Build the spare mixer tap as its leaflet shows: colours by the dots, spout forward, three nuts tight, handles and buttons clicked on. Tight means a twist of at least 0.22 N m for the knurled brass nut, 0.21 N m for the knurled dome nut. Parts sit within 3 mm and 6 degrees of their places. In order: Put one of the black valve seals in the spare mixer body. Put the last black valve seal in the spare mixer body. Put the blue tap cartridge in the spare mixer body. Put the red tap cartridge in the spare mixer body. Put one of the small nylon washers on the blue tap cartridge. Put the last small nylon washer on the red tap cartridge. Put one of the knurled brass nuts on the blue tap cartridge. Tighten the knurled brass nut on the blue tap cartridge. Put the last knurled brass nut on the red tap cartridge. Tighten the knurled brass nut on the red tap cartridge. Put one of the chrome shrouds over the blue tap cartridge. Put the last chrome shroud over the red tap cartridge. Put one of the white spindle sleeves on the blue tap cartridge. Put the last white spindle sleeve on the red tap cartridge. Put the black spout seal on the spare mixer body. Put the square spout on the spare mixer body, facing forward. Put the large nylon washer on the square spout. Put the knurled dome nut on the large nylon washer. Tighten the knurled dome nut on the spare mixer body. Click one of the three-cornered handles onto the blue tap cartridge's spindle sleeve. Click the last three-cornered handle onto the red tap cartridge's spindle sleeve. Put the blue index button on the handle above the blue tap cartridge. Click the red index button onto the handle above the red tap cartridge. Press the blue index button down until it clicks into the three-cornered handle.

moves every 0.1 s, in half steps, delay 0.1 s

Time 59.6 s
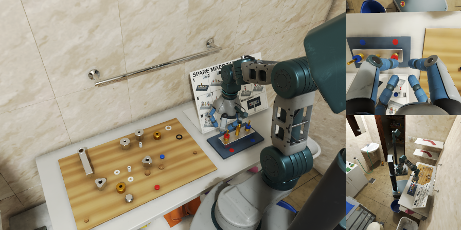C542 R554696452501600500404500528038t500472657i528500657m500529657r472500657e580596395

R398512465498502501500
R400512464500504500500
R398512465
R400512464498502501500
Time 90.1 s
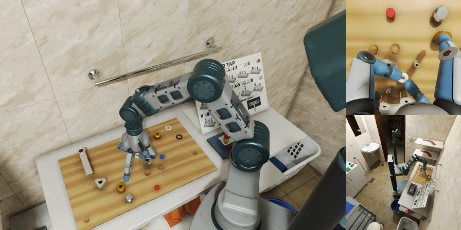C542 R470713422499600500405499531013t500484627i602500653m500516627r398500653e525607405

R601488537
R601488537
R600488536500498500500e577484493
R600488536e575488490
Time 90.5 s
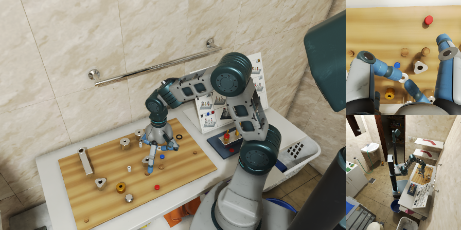C542 R492711430499600500405500530013t500484627i602500653m500516627r398500653e541602406

R602488535e572490487
R602488535500500497500
R600490536500498497500
R599488537
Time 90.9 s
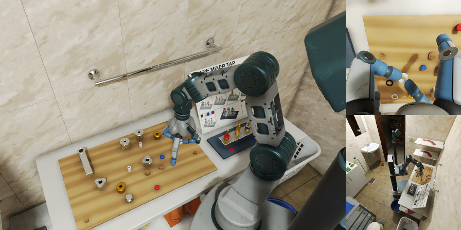C542 R513708438500600500404500529013t500484627i602500653m500516627r398500653e557599403

R601488537
R603488536
R600488536500498500500
R599488534
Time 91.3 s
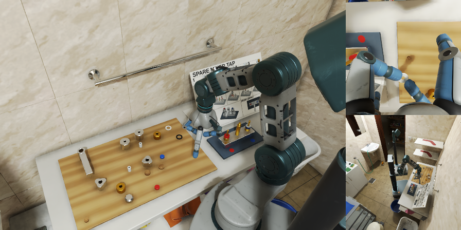C542 R535706445500600500404500528013t500484627i602500653m500516627r398500653e569597400

R596488534
R591490533
R578498529500500497500
R564508523
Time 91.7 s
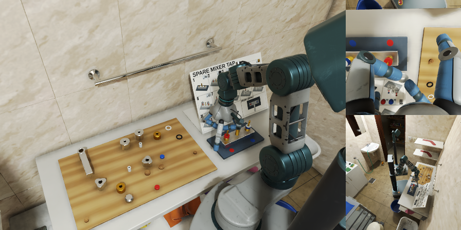C542 R555703453499600500404499527013t500484627i602500653m500516627r398500653e578597398

R541518515
R521522509
R507514502
hold
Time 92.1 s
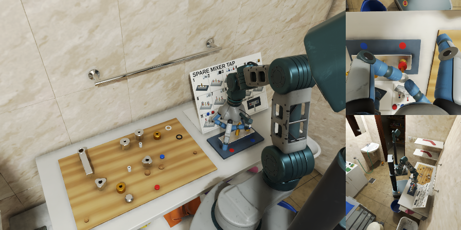C542 R563707455500600500404500527013t500484627i602500653m500516627r398500653e580598401

R500500500
hold
hold
R497504500
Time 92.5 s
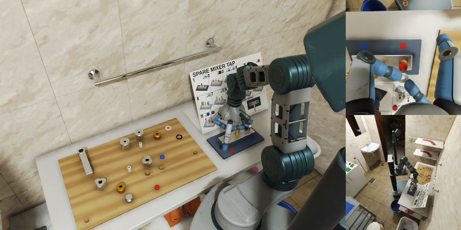C542 R563707455500600500404500527013t500484627i602500653m500516627r398500653e580598401

R497510500
R500512500
R500510500
R500510500
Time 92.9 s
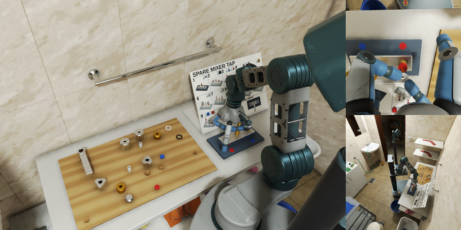C542 R563709455500600500404500527013t500484627i602500653m500516627r398500653e580598402

R500510500
R500516500
R500520500
R500524500
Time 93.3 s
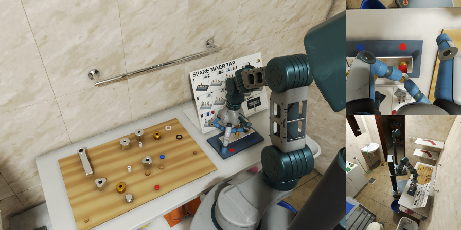C542 R563712455500600500404500527013t500484627i602500653m500516627r398500653e579599403

R500524500
R500520500e499512508
R500514500
R500506500
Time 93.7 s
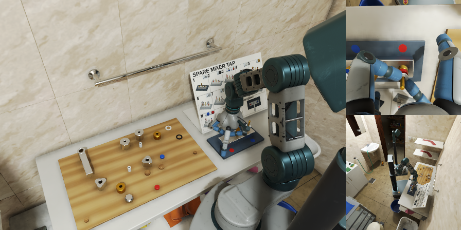C542 R563717455500600500404500527013t500484627i602500653m500516627r398500653e578601406

hold
hold
hold
Rm500498499
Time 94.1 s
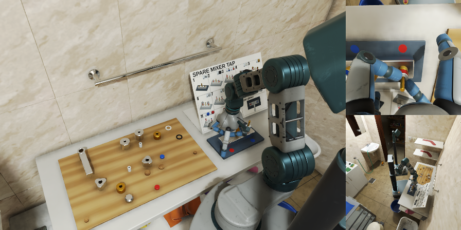C542 R563717455500600500404500527013t500484627i602500653m500516627r398500653e578601406

Rt500499500m500499500
Rt500498500m500502500
Rt500495500m500505500
Rt500491500i506500497m500510500r494500497
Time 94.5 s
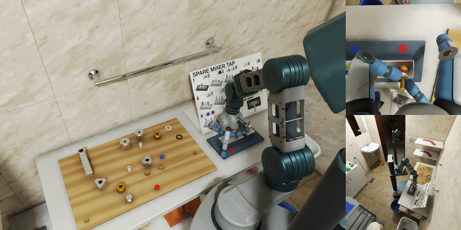C542 R563717455500600500404500527015t500482627i602500653m500517628r398500653e578601406

Rt500493500i512500493r487500492
Ri514500491r486500490
Ri513500491r486500490
R500496500i511500492r490500492
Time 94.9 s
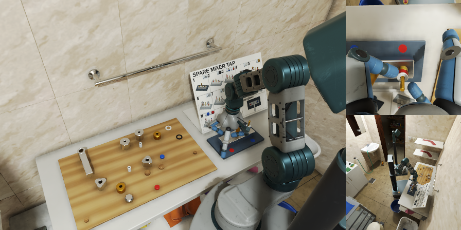C542 R563717455500600500404500527032t500474627i614500646m500525628r385500646e578601406

R500488500i508500494r493500494
R500480500
R500470500i502500498
R500466500r499500499
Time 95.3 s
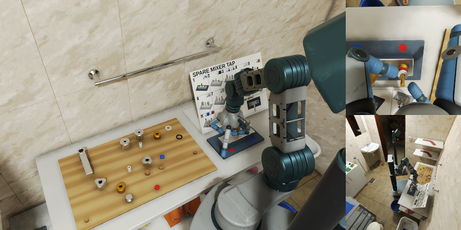C542 R563714455500600500404500527032t500474627i623500639m500526628r377500639e579601405

R500466500i501500499
R500476500
R500488500
hold
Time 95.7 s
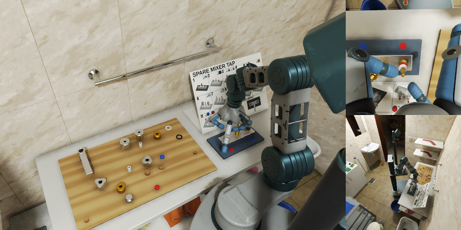C542 R563708455500600500404500527032t500474627i624500638m500526628r376500638e580599401

hold
Rt500499501
Rt500493510i496500503m500507510r504500503
Rt500475525i487500510m500527526r513500510
Rt500454529i477500516m500552530r523500516
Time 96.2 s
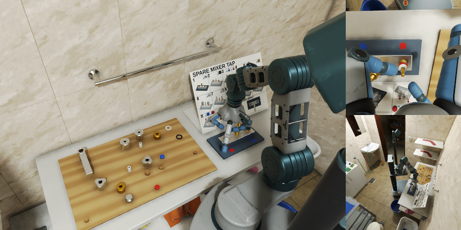C542 R563708455500600500404500527041t500470634i622500640m500529634r379500640e580598401

Rt500443517i475500515m500558518r525500515
Rt500460505i481500510r519500510
Rm500522499
Rt500494499m500508499
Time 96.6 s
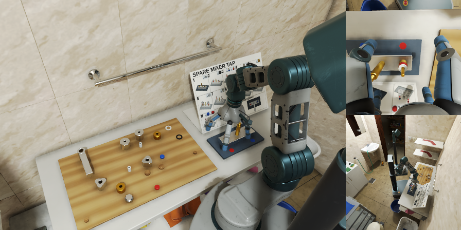C542 R563708455500600500404500527160t500410658i596500656m500588658r404500656e580598401

hold
R499496498t500505499i493500500m500495499r507500500
R494482499t500512499i487500500m500488499r512500500
R485466496t500511500i488500500r512500500
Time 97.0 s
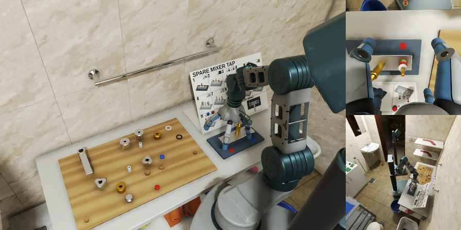C542 R563707455500600500404500527160t500410658i590500658m500590658r410500658e580598401

R463458490t500512500i488500500m500489500r511500500
R438462483500502500500t500512500i488500500m500488500r511500500
R416478480500504500500t500512500i488500500m500488500r511500500
R402494477498506501500t500512500i489500500m500488500r511500500
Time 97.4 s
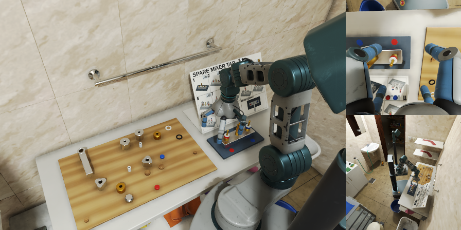C542 R553699453500600501404500528129t500427657i574500658m500575658r425500658e579596397

R395502482498506501500t500512500i489500500m500488500r511500500
R393504492500506500500t500512500i489500500m500488500r511500500
R394504503500506500500t500512500i488500500m500488500r511500500
R395506515498506501500t500512500i488500500m500488500r511500500
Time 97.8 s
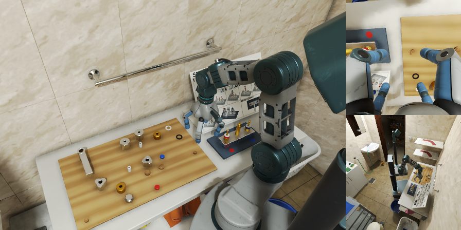C542 R531700450501600500406500533100t500442658i561500658m500561658r438500658e570597400

R396506524500506503500t500512500i488500500m500488500r512500500e437520543
R398506530501506502500t500512500i488500500m500488500r512500500e435526543
R399504531501506502500t500512500i488500500m500488500r512500500e430528543
R400506536500506500500t500512500i487500500m500488500r513500500e427528543
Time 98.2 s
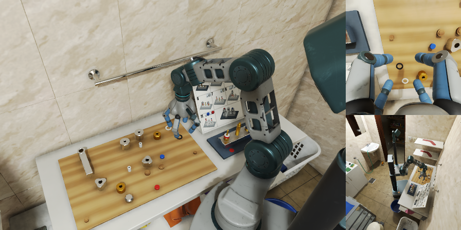C542 R509701455500600500407501537070t500457658i547500658m500547658r452500658e556601410

R405512537501504502500t500505500i487500500m500488500r513500500
R415520532501504502500t500505500i494500500m500495500r507500500
R434530525501504502500i495500500m500494500r506500500
R453540520t500504499i495500498m500495498r505500498
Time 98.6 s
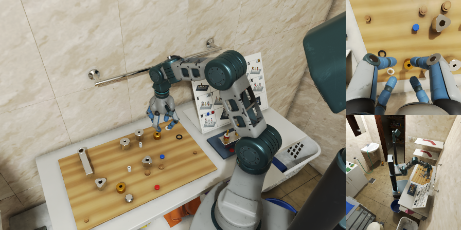C542 R490704462500600499409501541050t500467658i535500658m500535658r464500658e540607419

R474538512t500509497i486500496m500487496r513500496
R490532503t500499500i499500500m500499500r502500500
R497518500t500497501i503500501r498500501
R500506500
